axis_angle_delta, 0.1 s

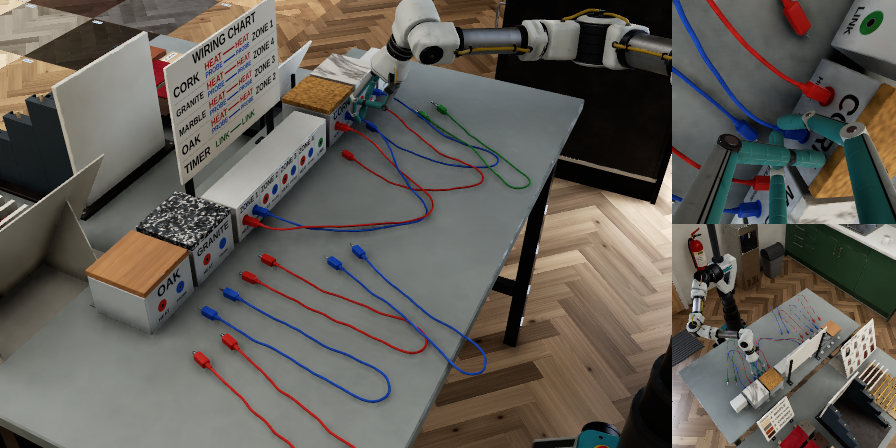R 765 -376 47, 44 -8 -90, 88 -15 44, 24, tips 0 37 173, 6 -5 199, -9 -4 199. Base. Camera 284 1056 936, 27 -73 -62, -94 -35 0

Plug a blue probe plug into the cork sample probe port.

position: 0.4 -0.1 0.0; rotation: 0.00 -1.00 0.01 0.8; gripper: 3.9; thumb: 0.0 0.0 -0.1; index: 0.7 2.2 0.5; middle: -0.3 2.0 0.4
base: 0.0 0.0 0.0
